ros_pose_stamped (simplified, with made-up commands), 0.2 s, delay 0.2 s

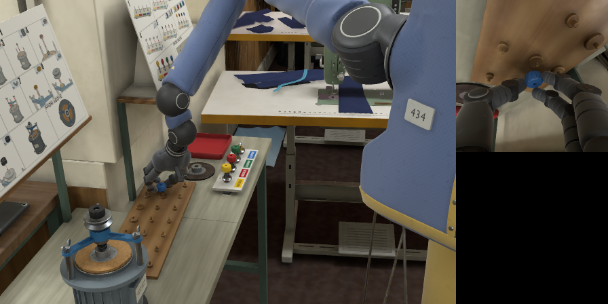R 221 -873 45, -3 -56 -83, 95 -28 15, 15, tips 0 -20 175, 15 24 179, -15 11 175. Base. Camera 1063 538 936, -55 -71 -44, -78 63 -4
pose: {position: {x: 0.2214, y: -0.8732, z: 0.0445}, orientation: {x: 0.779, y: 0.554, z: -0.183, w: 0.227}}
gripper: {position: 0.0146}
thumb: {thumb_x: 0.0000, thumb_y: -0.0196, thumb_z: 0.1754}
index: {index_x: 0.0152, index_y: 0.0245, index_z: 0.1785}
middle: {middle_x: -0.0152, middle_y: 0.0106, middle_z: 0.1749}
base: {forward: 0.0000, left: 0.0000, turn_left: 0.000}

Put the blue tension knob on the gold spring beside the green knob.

pose: {position: {x: 0.1675, y: -0.8776, z: 0.0703}, orientation: {x: 0.779, y: 0.554, z: -0.184, w: 0.227}}
gripper: {position: 0.0032}
thumb: {thumb_x: 0.0000, thumb_y: -0.0191, thumb_z: 0.1753}
index: {index_x: 0.0152, index_y: 0.0156, index_z: 0.1759}
middle: {middle_x: -0.0152, middle_y: 0.0148, middle_z: 0.1767}
base: {forward: 0.0000, left: -0.0001, turn_left: 0.000}
